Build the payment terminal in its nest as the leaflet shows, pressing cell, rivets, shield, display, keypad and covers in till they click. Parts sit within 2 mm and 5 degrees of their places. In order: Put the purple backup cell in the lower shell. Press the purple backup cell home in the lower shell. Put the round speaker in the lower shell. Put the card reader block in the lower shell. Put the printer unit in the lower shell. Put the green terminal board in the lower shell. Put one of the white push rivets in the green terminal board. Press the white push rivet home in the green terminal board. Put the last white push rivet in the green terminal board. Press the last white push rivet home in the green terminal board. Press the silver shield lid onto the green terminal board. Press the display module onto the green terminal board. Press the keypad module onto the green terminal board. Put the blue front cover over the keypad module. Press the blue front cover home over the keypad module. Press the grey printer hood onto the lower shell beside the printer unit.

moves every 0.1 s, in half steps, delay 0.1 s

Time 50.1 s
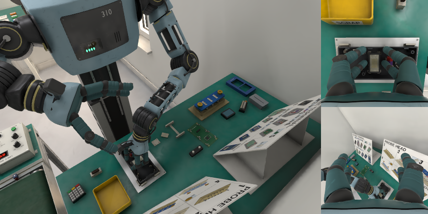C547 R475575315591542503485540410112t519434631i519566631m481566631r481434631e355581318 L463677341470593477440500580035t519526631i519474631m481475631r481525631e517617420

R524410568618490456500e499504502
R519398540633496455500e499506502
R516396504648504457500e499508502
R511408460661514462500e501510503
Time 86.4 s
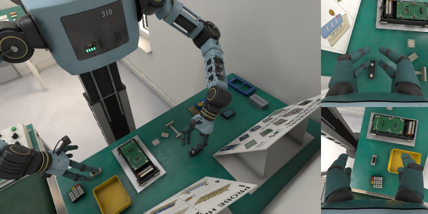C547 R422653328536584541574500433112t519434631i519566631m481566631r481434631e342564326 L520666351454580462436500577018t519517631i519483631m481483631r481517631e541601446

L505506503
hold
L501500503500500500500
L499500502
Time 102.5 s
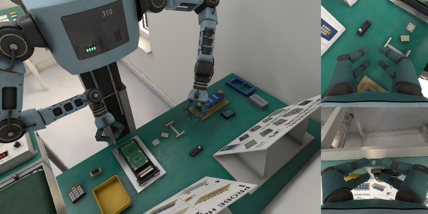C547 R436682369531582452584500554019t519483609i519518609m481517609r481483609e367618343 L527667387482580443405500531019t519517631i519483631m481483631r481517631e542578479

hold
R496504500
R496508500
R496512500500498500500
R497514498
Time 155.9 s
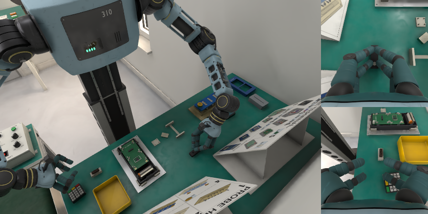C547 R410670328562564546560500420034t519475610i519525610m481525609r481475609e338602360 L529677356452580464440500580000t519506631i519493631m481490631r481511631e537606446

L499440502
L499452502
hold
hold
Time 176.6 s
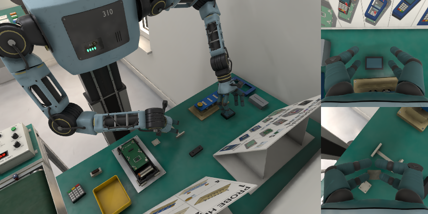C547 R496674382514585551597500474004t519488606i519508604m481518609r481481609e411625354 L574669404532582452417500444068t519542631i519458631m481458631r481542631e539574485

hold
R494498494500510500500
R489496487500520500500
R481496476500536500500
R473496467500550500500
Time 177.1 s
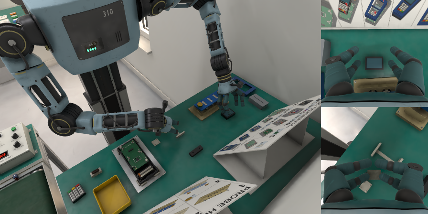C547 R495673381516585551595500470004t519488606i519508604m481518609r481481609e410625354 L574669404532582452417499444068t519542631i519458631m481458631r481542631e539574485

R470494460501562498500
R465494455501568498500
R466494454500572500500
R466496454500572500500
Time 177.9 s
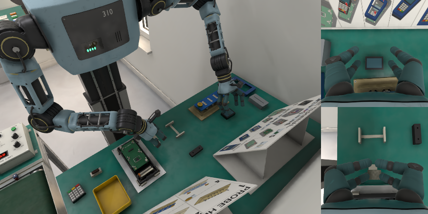C547 R487672368544584530555501416004t519488606i519508604m481518609r481481609e387629361 L574669404532582452417499445068t519542631i519458631m481458631r481542631e539574485

R466494454498574499500
R466494454498574499500
R468494455500574500500
R468494455499574502500
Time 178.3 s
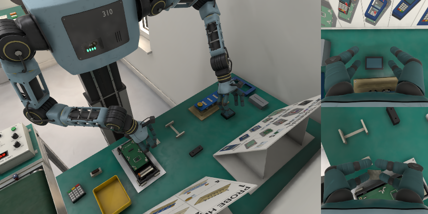C547 R483671360553584510518501402004t519488606i519508604m481518609r481481609e379629370 L574669404532582452417499445068t519542631i519458631m481458631r481542631e539574485

R468496455499574502500
R468494455497574501500
R470494456497574501500
R470494456497574501500
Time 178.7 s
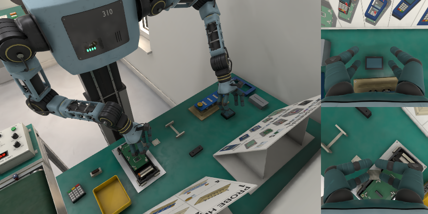C547 R478670352552585490479501402004t519488606i519508604m481518609r481481609e377627382 L574669404532582452417500444068t519542631i519458631m481458631r481542631e539574485

R470496456499574502500
R470496456499572502500
R472498459500568500500
R475504463500562500500
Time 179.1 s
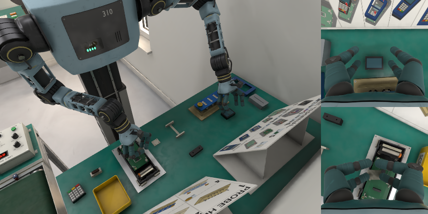C547 R473669345544585470443501418004t519488606i519508604m481518609r481481609e380625394 L574669404532582452417500444068t519542631i519458631m481458631r481542631e539574485

R481514473499546502500
R487524482499530502500
R493520492497516501500
hold
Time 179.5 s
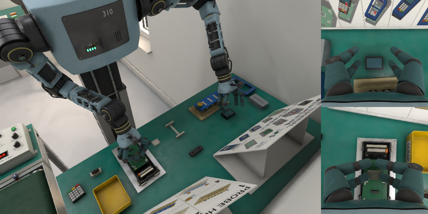C547 R470671339534585460423501437004t519488606i519508604m481518609r481481609e385624400 L574669404532582452417500444068t519542631i519458631m481458631r481542631e539574485

hold
R497502501
hold
hold
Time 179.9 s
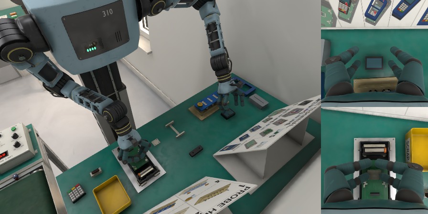C547 R470672339532585458421500439004t519488606i519508604m481518609r481481609e386623401 L574669404532582452417500444068t519542631i519458631m481458631r481542631e539574485

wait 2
R498500499
R499502497498498499500
R499506497
R497510498
R496512500e493502492
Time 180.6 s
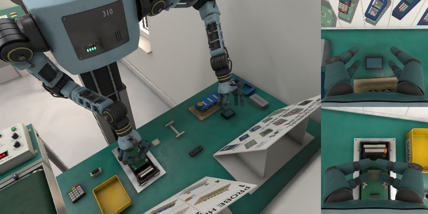C547 R470673339533584457421500439004t519488606i519508604m481518609r481481609e386623401 L574669404532582452417500444068t519542631i519458631m481458631r481542631e539574485

R497512501
R497512501
R498514499
R497514501
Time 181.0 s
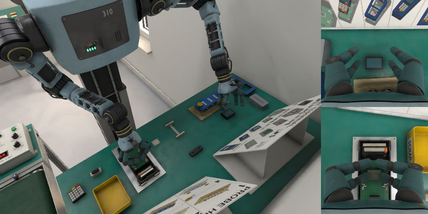C547 R470675339533584457421500439004t519488606i519508604m481518609r481481609e385624400 L574669404532582452417500444068t519542631i519458631m481458631r481542631e539574485

R497516501
R497520501
R498522499 L498500499
hold
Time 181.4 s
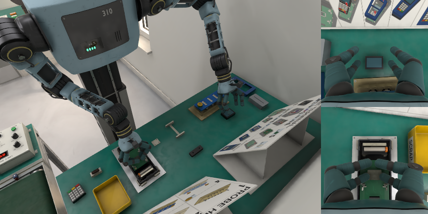C547 R470676339533584457421500439004t519488606i519508604m481518609r481482609e385624400 L574669404532582452417500444068t519542631i519458631m481458631r481542631e539574485

R497520501
R498500499
hold
hold
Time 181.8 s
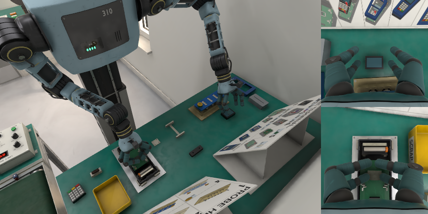C547 R470676339533585458421500439004t519488606i519508604m481518608r481482608e386624400 L574669404532582452417500444068t519542631i519458631m481458631r481542631e539574485

hold
hold
hold
Rm500489494
R498502499t500497501i500504502m500493496r500506496
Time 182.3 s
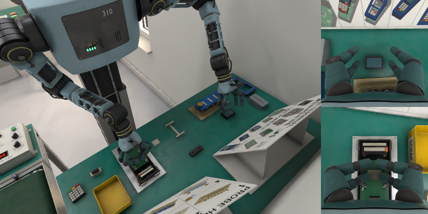C547 R470676339533584457421500439004t519488606i519508604m481518609r481482609e386624400 L574669404532582452417500444068t519542631i519458631m481458631r481542631e539574485

Rt500491503i500511504m500501499r500499499
Rt500488503i500515504m500506500r500494500
Ri500513504m500507501r500493501
Rt500495501i500508502m500507501r500493501
Rm500503501r500497501
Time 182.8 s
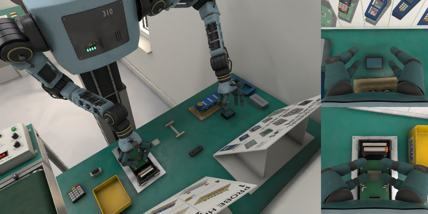C547 R470676339533584457421500439027t519477609i519521608m481522608r481478608e386624400 L574669404532582452417500444068t519542631i519458631m481458631r481542631e539574485

hold
hold
hold
R490478497501498498500 L496498503
R478460490501496498500 L495496504499498497500
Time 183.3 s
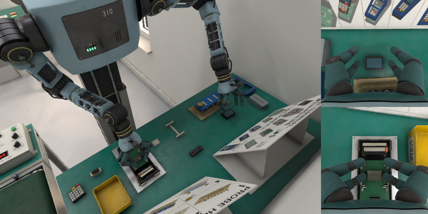C547 R470676339533584457421500439032t519476609i519524609m481525609r481475609e385624400 L574669404532582452417500444068t519542631i519458631m481458631r481542631e539574485

R451452473501490498500
R425456458500482500500
R400462442500476500500e403494453
R386466434498472499500e384486437 L496498500500500500500
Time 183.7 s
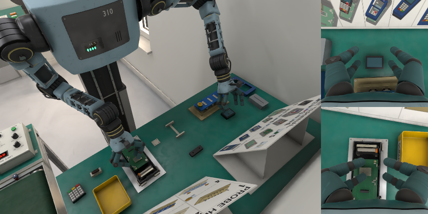C547 R463669334536584460425501434032t519476609i519524609m481525609r481475609e380623399 L574669404533581452417500444068t519542631i519458631m481458631r481542631e539574486

R380468428498470499500
R378466427498468499500
R378466427500468500500
R380466428500468500500
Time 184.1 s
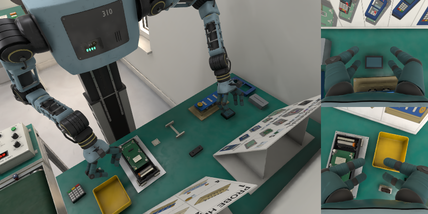C547 R444665323542584466436501423032t519476609i519524609m481525609r481475609e361620389 L574669404533581452417500444068t519542631i519458631m481458631r481542631e539573486

R387470432500470500500
R395474437498474499500
R418488450498480499500
R440502464500486500500e456454468
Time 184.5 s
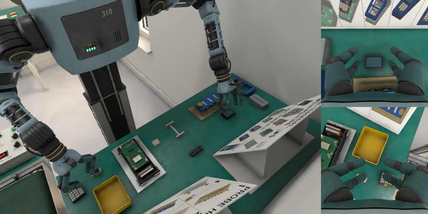C547 R427660313547584473450501414032t519476609i519524609m481525609r481475609e344610378 L574669404533581452417500444068t519542631i519458631m481458631r481542631e539573486

R464508478500492500500
hold
hold
hold
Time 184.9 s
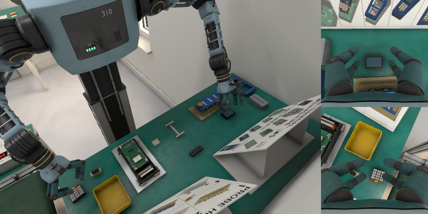C547 R421661309549584475454501411032t519476609i519524609m481525609r481475609e339604374 L574669404533581452417500444068t519542631i519458631m481458631r481542631e539573486

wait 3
R499500502 L500500500
R499502502 L502500501
hold
hold
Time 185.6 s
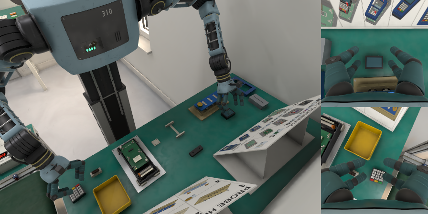C547 R421661309549584475454500411032t519476609i519524609m481525609r481475609e339604374 L574669404533581452417500444068t519542631i519458631m481458631r481542631e539574486

R499500502
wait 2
L499514502
L499530502
L497544501
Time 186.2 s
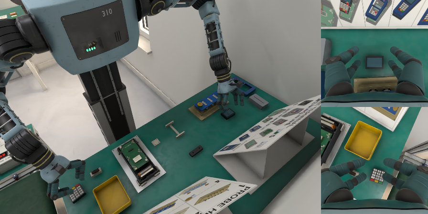C547 R421661310549584475454500411032t519476609i519524609m481525609r481475609e339604374 L574669404533581452417500444068t519542631i519458631m481458631r481542631e539574486

L497548501
L497542498
L497532498
L497520498
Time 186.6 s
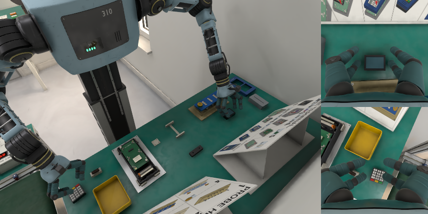C547 R421661310549584475454500411032t519476609i519524609m481525609r481475609e339604374 L574676405533581452417500444068t519542631i519458631m481458631r481542631e536583486

hold
hold
Lt500494500i500506500m500506500r500494500
Lt500497500i500505500m500504500r500496500
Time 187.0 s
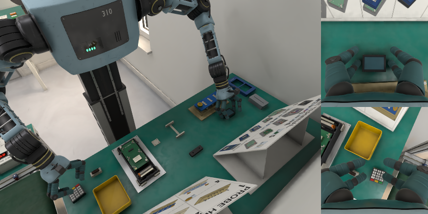C547 R421661310549584475454501411032t519476609i519524609m481525609r481475609e339604374 L574679404533581452417500444068t519542631i519458631m481458631r481542631e535586486

Lt500487499i500520498m500520498r500480498
Lt500495500i500505500m500505500r500495500
Lt500495500i500504500m500499500r500501500
Lt500494499i500508499m500513498r500487498
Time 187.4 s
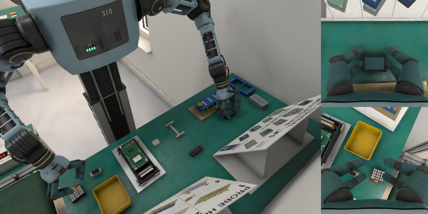C547 R421661310549584475454500411032t519476609i519524609m481525609r481475609e339604374 L574679404533581452417500444046t519532631i519471630m481465631r481535631e535586486

Lt500484496i500524493m500528493r500472493
Lt500479494i500533488m500537488r500463488
L499496502t500505501i500492501m500504500r500496500
L499482502i500481505
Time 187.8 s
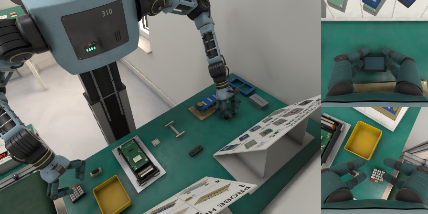C547 R421661310549584475454501411032t519476609i519524609m481525609r481475609e339604374 L574679404533581452417500444015t519519628i519488626m481466631r481534631e535586486

L499464502m500505500r500495500
L501446503
L499440502m500507500r500493500
L498452499m500508499r500492499
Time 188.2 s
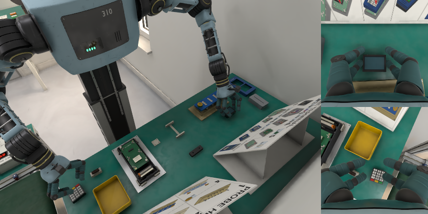C547 R421661310549584475454500411032t519476609i519524609m481525609r481475609e339604374 L574675405533581452417500444044t519531631i519471631m481465631r481535631e536581486

Lm500509499r500491499
Lm500510499
Lr500490499
Lm500511499r500489499
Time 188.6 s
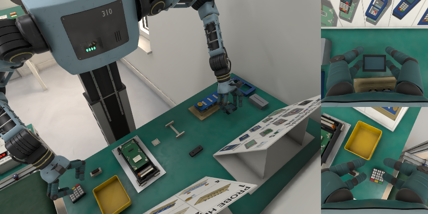C547 R421661310549584475454501411032t519476609i519524609m481525609r481475609e339604374 L574669404533581452417500444046t519531631i519469631m481465632r481535632e539574486

Lm500512498r500488498
L496498500
L482498492m500513498r500487498
L462496479m500514498
L434496463r500486498
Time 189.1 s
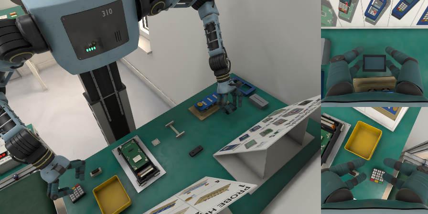C547 R421661310549584475454500411032t519476609i519524609m481525609r481475609e339604374 L573669404533581452417500444046t519531631i519469631m481465631r481535632e539574486

L410494448500498500500m500515498r500485497e473562508
L389494436
L375492428m500516497r500484497
L368492424m500517497r500484497
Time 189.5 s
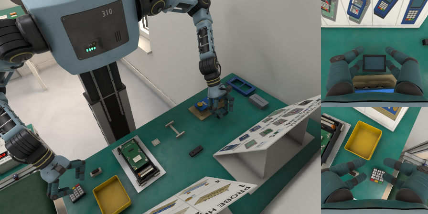C547 R421661310549584475454500411032t519476609i519524609m481525609r481475609e339604374 L559669396533582453418500443046t519531631i519469631m481465632r481534631e535583487

L366492420500498500500m500518497r500483497e439614473
L364492419m500518496e436614459
L364490419m500519496r500482496e432610446
L364490419497498501500m500520496e427604438
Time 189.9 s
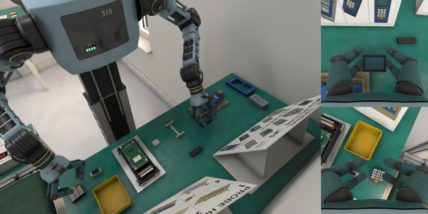C547 R421661310549584475454500411032t519476609i519524609m481525609r481475609e339604374 L539668384534582453418501442046t519531631i519469631m481465631r481534631e526601484

L364490419r500481496e423598429
L364490419m500521496r500480496e419590420
L364490419m500521495e415580414
L366490420500498500500m500522495r500479495e415568411
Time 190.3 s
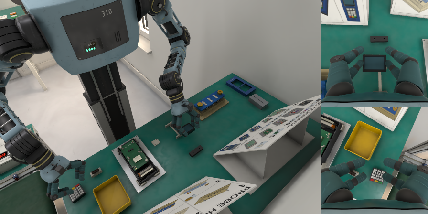C547 R421661309549584475454501411032t519476609i519524609m481525609r481475609e339604374 L518667371534581453419500441046t519531631i519469631m481466631r481534631e514617473

L365492422e413556406
L365492422m500523495r500478495e411544405
L365490422r500477495e411534405
L365490422497500501500m500524494e412524403
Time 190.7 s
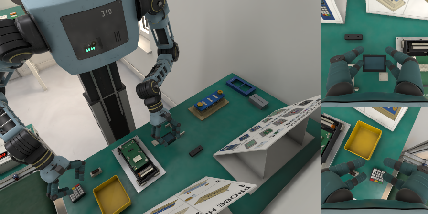C547 R421661309549584475454501411032t519476609i519524609m481525609r481475609e339604374 L497666358535582454420501440046t519531631i519469631m481466631r481534631e500627459

L367492423r500476494e414514404
L375494428497498501500m500525494e419506411
L390500439r500475494e428498421
L420512455m500526493
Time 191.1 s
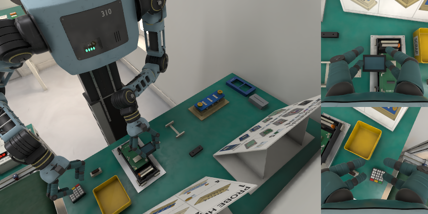C547 R421661309549584475454501411032t519476609i519524609m481525609r481475609e339604374 L477665346536581454420501440046t519531631i519469631m481466631r481534631e487630444

L448522473r500474493
L475520488m500527493
Lr500473493
Lm500528492r500472493
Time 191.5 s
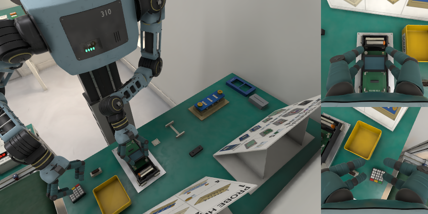C547 R421661309549584475454501411032t519476609i519524609m481525609r481475609e339604375 L468668341536581454421501439046t519531631i519469631m481466631r481534631e480629436

hold
Lm500529492r500471492
hold
Lm500530492r500470492
L501500503
Lm500531491r500469491
L503500504
Lr500468491
Lm500532490
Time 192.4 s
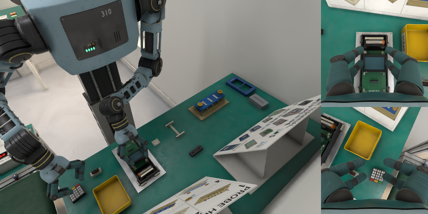C547 R421661309549584475454501411032t519476609i519524609m481525609r481475609e339604374 L468668341535581453420500439046t519531631i519469631m481466631r481534631e480629436

Lr500467490
Lm500533490
Lr500466490
Lm500534489
L502500501r500466489
L502502501m500535489r500465489
L502504501
L502508501m500536488r500464488
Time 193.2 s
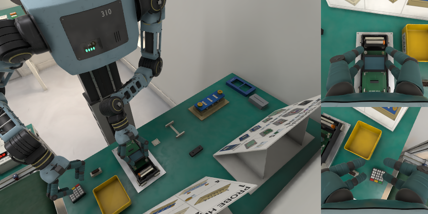C547 R421661309549584475454501411032t519476609i519524609m481525609r481475609e339604374 L468668341535581453420500439046t519531631i519469631m481466631r481534631e480629436

L502510501
L501512503r500463488
L501512503m500537488
L501514503m500537487r500463487
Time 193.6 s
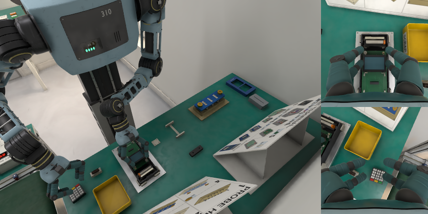C547 R421661309549584475454501411032t519476609i519524609m481525609r481475609e339604374 L468670341536581454420500439046t519531631i519469631m481466631r481534631e480629436

L501514503m500538487r500462487
L501514503
L501516503r500461486
L501520503m500539486
